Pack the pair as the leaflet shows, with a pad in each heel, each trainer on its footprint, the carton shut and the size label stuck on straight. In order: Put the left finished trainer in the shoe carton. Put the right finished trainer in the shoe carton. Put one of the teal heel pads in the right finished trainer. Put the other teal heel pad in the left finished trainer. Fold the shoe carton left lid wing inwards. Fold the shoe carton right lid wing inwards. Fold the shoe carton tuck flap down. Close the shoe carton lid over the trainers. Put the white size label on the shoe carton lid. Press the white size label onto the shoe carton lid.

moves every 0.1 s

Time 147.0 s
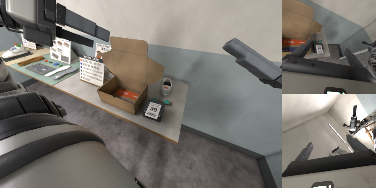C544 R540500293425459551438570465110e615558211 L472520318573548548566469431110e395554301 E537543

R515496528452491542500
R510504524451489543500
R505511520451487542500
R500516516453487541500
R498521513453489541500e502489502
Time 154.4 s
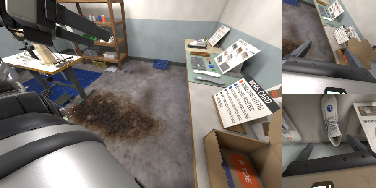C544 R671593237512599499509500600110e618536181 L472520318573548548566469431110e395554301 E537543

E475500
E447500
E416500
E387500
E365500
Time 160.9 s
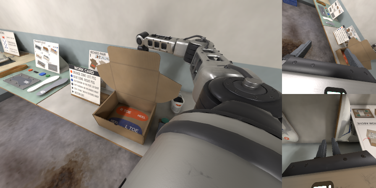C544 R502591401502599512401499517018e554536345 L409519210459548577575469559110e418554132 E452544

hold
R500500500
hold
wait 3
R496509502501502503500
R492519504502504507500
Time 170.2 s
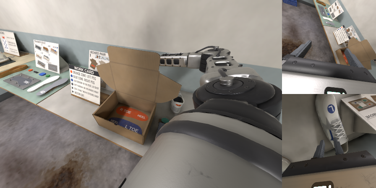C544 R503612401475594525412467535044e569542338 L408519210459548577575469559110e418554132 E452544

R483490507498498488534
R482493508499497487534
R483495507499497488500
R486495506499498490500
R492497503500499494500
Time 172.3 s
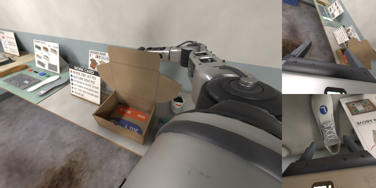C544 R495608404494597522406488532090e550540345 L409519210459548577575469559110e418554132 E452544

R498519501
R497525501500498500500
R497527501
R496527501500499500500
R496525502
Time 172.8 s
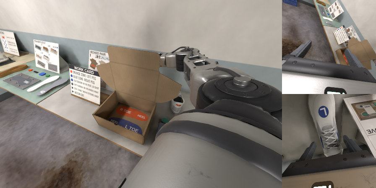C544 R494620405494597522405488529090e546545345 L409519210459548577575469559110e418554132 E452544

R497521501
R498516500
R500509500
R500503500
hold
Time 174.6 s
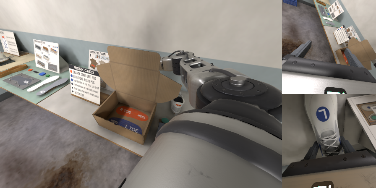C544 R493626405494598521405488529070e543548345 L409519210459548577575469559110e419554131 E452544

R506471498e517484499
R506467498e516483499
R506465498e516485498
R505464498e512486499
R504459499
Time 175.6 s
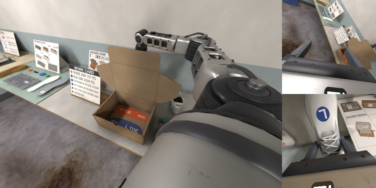C544 R497586404494598521405488529069e554534344 L409520210459548577575469559110e419554132 E452544

R500488500
R499494500
hold
hold
hold
B497500497
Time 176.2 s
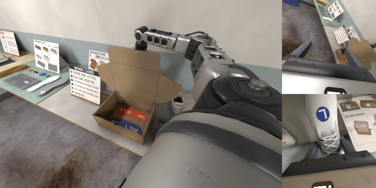C544 R497584404494598521405488529069e554533344 L409520210459548577575469559110e419554131 E452544

B487500487
B473501474
R504498498 L503499498 B459501462
R504497498 L503499498 B449502452
R502498499 B442503446
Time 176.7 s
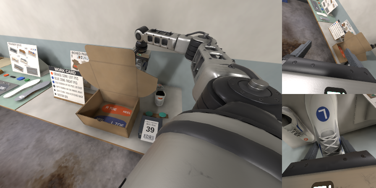C544 R497584403494598521405488529069e549533347 L409520210459548577575469559110e418554132 E452544

L500500500 B440503443
R500498499 B441503444
B446503449
B454502456
B465501466
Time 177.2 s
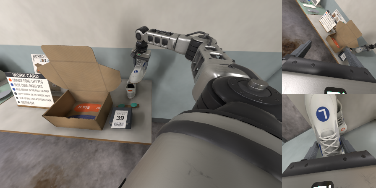C544 R497583404494597522405488529069e554533345 L408519210459548577575469559110e418554132 E452544

R497500500 B479501479
L498501500
R496500500
hold
hold
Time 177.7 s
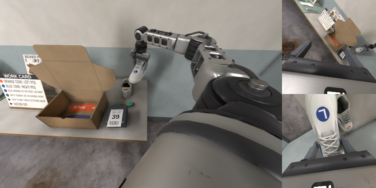C544 R497584403494598521405488529069e554533344 L408520210459549577575469559110e419554131 E452544

L502499498
hold
hold
R500499500
L500500500
hold
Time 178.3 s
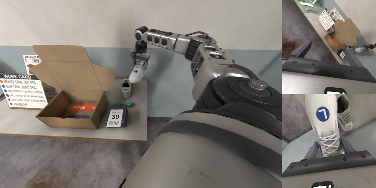C544 R497584404494598521405488529069e554533344 L408520210459548577575469559110e419555132 E452544

R500498497
R498494487500497500500
R496489475500494500500
R494484461500490500500
R492481451499488500500
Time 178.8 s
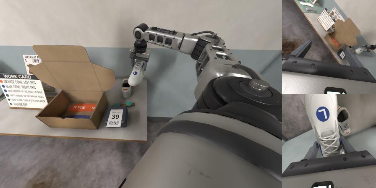C544 R495579390492597521402488518069e560533343 L408520210459548577575469559110e419555131 E452544

R491480447499487500500
R491480446499487500500
R492480447500487500500
R492480447500487500500
R491479446499487500500
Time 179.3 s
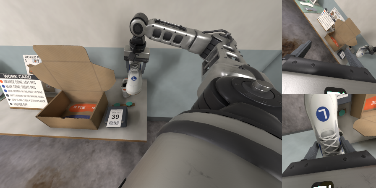C544 R490568361487597519401488493069e566531340 L408520210459548577575469559110e419555132 E452544

R491479446499487500500
R491480446499487500500e494491502
R491480446499487500500
R491480447499487500500
R491480447499487500500
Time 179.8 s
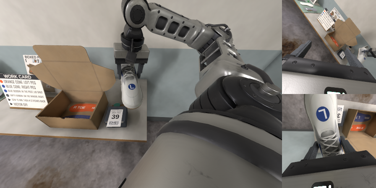C544 R486558332483597514405488470069e562527341 L408520210459548577575469559110e419555132 E452544

R491480447500487500500
R492481450500488500500
R493485461499491500500
R495490474499494500500
R497494486499496500500
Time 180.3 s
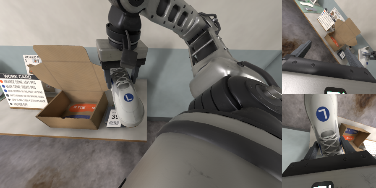C544 R483550312481597512412488455069e549520345 L408520210459548577575469559110e419555132 E452544

R499497494
hold
hold
hold
B503500504
B511500514
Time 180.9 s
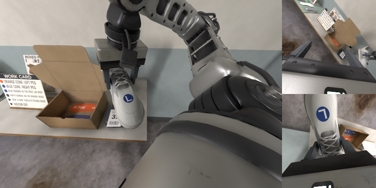C544 R482550311481597511412488453069e547520345 L408520210459548577575469559110e419555132 E452544

B522501527
R497500501 L498500500 B532501540
Re500496499 B540502552
B548502561
B553503568
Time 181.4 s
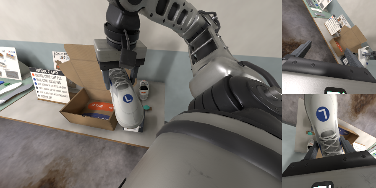C544 R482550311481597511412488453069e548519345 L409520209459548577575469559110e418555132 E452544

B556504572
L499501499 B557504574
B557504573
B554504569
L500500500 B548503563
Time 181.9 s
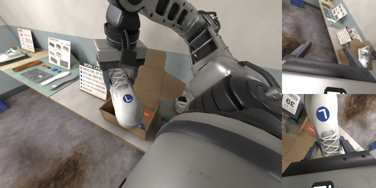C544 R482550311481598511412488453069e543519347 L409520209459548577575469559110e419555131 E452544

B541502554
B534502544
L501499500 B524501532
B514500518
B504500504
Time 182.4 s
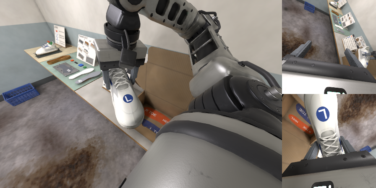C544 R482550311481598511412488454069e549519344 L409520210459549577575469559110e419555131 E452544

R503498499 L502500500 B499500492
B497500482
B497500473
B496500464
B495500455
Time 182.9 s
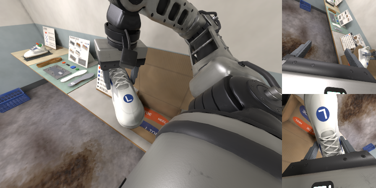C544 R482550311481598511412488453069e549519344 L408520210459548577575469559110e419555132 E452544

R501499500 L501499500 B494500447
B494500440
L500500501 B493501433
B492501428
B491501425
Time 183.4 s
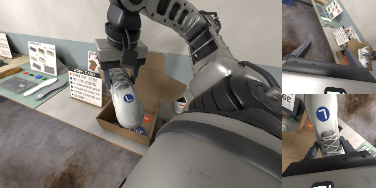C544 R483550311481597511412488453069e549519344 L408520210459548577575469559110e419554132 E452544

R501499500 B491500422
B491500421
B491501421
B491501422
B492501424
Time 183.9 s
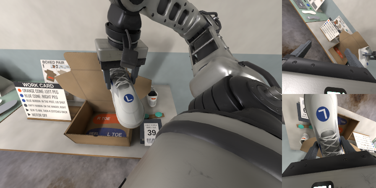C544 R483550311481597511412488453069e553519343 L408520210459549577575469559110e416554134 E452544

B492500429
B492500434
B493500440
R500499499 B494501447
B495501455
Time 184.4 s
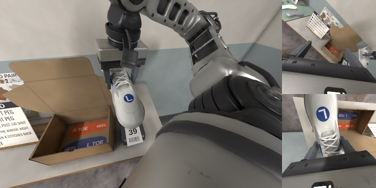C544 R483550311480597511412488453069e549519344 L408520210459548577575469559110e418554132 E452544

L500500499 B496500463
B497500473
L500500499 B498500483
R498499499
hold
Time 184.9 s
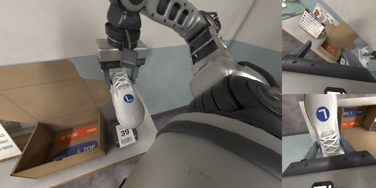C544 R482550311481597511412488453069e548519344 L408520210459548577575469559110e419555132 E452544

hold
hold
R501499500
hold
hold
R490505496500494500500
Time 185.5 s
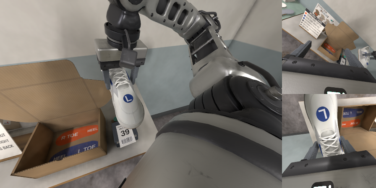C544 R482550311481598511412488453069e549519344 L408520210459548577575469559110e419555132 E452544

R478512492500488500500
R466520488500481500500
R459525485500476500500
R456527484499474500500
R455527483499474501500
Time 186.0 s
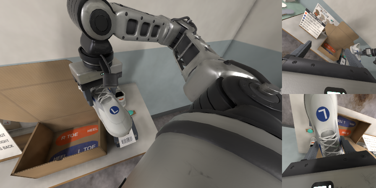C544 R464561304479598503435488425069e531523346 L408520210459548577575469559110e419555132 E452544

R454528483500474501500
R454528483500473501500e458512493
R455527483500473500500
R455527483500474500500
R455527484500474501500
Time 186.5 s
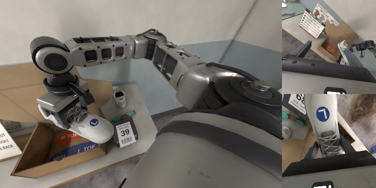C544 R439577295480598492479488403069e507531342 L408520210459548577575469559110e419555132 E452544

R455527484499473501500
R456527484499473501500
R459526484500475500500
R468519488500481501500
R478512492500487501500
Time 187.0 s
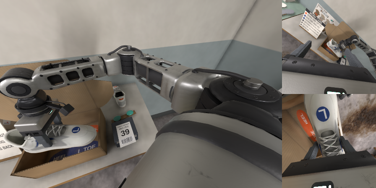C544 R417591286485597483525487404069e489540331 L409520210459548577574469559110e419555132 E452544

R488506496500493501500
hold
R499499500
hold
R500499500500500499500
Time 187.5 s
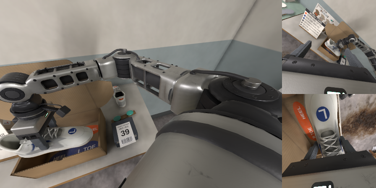C544 R414593285485597482531488406069e486541329 L408520210459548577575469559110e419555132 E452544

hold
hold
R499508501501499500500
R498517502501498499500
R499525501e499510497
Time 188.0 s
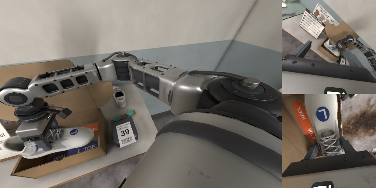C544 R413597286487598483532488406069e485543328 L408520210459548577575469559110e419555132 E452544

R500529501e499511497
R500532500e500514497
R500532500e500516496
R501531500e499516495
R500527500e499513495
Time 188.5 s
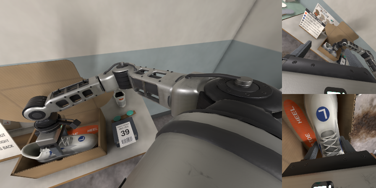C544 R413616286487598483532488406069e485551326 L408520210459548577575469559110e419555132 E452544

R500522500
R500516500
R501514500
R501514500
R500513500
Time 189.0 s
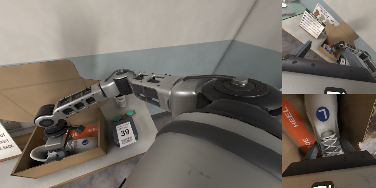C544 R413626286487598483532488406069e485556324 L408520210459548577575469559110e419555132 E452544

R500511500
R500506500
R500502500500500500510
R500501500500500500508
hold
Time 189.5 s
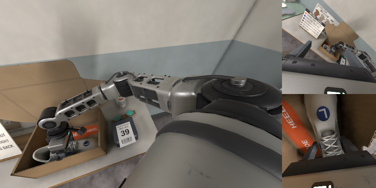C544 R413628286486598483532488406077e485558323 L408520210459548577575469559110e419555132 E452544

hold
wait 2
R500489500
R500478500
R500471500
R501468500
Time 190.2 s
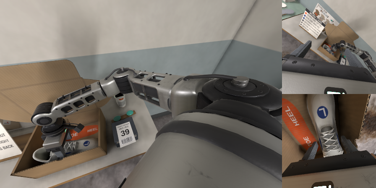C544 R413620286486598483532488406077e485555325 L408520210459548577575469559110e419555132 E452544

R500461500e499477507
R502457501
R512459507501503499500
R524464513501507498503
R538475520501510498500
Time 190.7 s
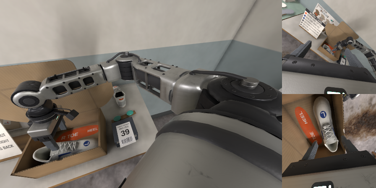C544 R419599289487598485527489404079e489543331 L408520210459548577575469559110e419555132 E452544

R549486526501513497503
R554491528501514497500e547489526
R554491528502514497500e551489523
R554491528502515496500e552493518
R554492528501515496503e553493513
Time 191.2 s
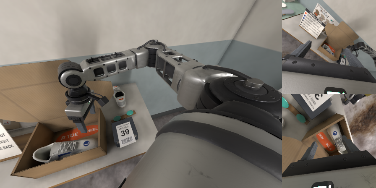C544 R447592304488599491501491400082e515538345 L408520210459548577575469559110e419555132 E452544

R554492529501514496500
R554491530501514496500
R552491532502515496500
R550492535502516497506
R545492541502516497500
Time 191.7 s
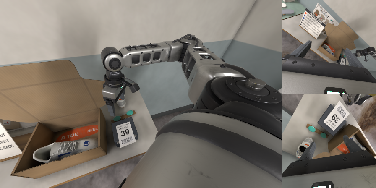C544 R472588319491600496476494403091e548535346 L408520210459548577575469559110e419555132 E452544

R538493546502516496505
R523495553502516497500
R508498558502516498504
R493504558503516498500e489499505
R482511556504516498500e476500508
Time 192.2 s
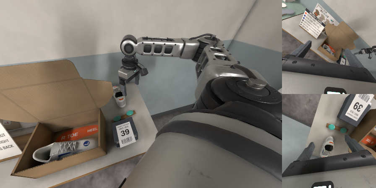C544 R484585349496600502445499416100e558534343 L408520210459548577575469559110e419555132 E452544

R473518552504517499500e464503510
R467525546504518499500e459506509
R464530541505519499500
R462532537505519500500
R462532534505518500500
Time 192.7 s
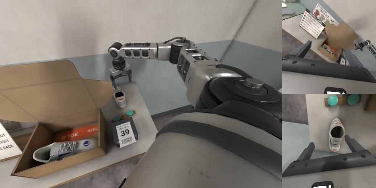C544 R467599374500600509420506440100e536538347 L408520210459548577575469559110e419555132 E452544

R464531531505516500500
R472524523504512500500
R481516515503508500500
R490508508502505501500
R495504503
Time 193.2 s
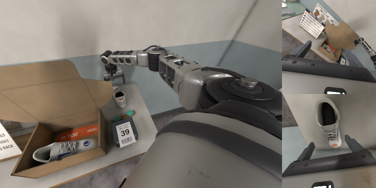C544 R455609385503599514410509458100e517544344 L408520210459548577575469559110e419555132 E452544

hold
hold
hold
hold
R500508500
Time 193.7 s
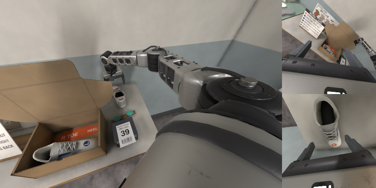C544 R454610385502599515410508458100e516544344 L408520210459548577575469559110e419555132 E452544

R500517501500499500500
R500523501
R500526500
R500527500e493509496
R500525500
